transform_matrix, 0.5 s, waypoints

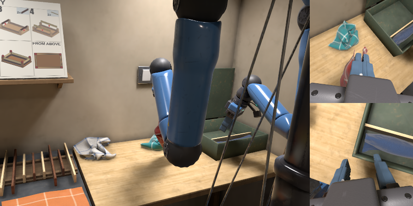R 401 -218 160, 32 18 -93, 46 -89 -2, 49. L 473 40 268, 49 -49 -72, -70 -72 1, 3. Base. Camera -424 577 549, 85 -45 -26, -45 -89 5
right matrix: 0.831 0.457 0.315 0.401 0.420 -0.889 0.184 -0.218 0.364 -0.020 -0.931 0.160; gripper: 0.049
left matrix: 0.526 -0.699 0.485 0.473 -0.499 -0.715 -0.489 0.040 0.689 0.015 -0.725 0.268; gripper: 0.003
base: 0.000 0.000 0.000

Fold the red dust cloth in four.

right matrix: 0.628 0.650 0.428 0.419 0.525 -0.760 0.383 -0.172 0.574 -0.016 -0.818 0.170; gripper: 0.060
left matrix: 0.326 -0.770 0.549 0.481 -0.384 -0.638 -0.667 0.072 0.864 0.007 -0.503 0.333; gripper: 0.002
